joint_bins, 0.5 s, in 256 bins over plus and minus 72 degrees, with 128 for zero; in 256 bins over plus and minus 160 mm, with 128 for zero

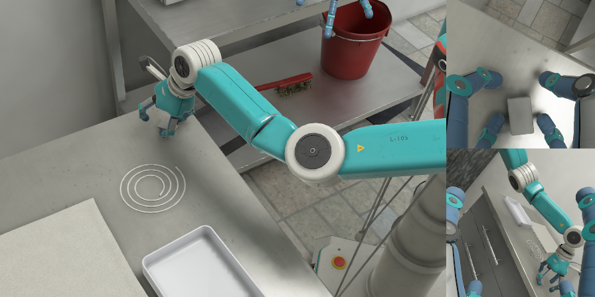R joints 21 43 -15 121 118 -58 37, 358 -110 200, -3 100 -7, 100 3 2, 126, tips 0 -73 123, 72 0 123, 0 72 123, -72 0 123. L joints 64 21 -42 56 -133 74 -26, 663 137 21, 39 -12 -91, 40 -87 29, 52, tips 0 32 123, 32 0 123, 0 -33 123, -33 0 122. Torso joints 478. Camera 360 944 887, 13 -65 -75, -97 -25 4

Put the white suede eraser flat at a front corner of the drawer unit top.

128 128 128 128 128 128 128 255 128 128 128 128 128 128 128 128 128 128 128 128 125 142 132 164 132 150 142 105 128 128 128 128 128 128 128 132 128 131 128 128 128
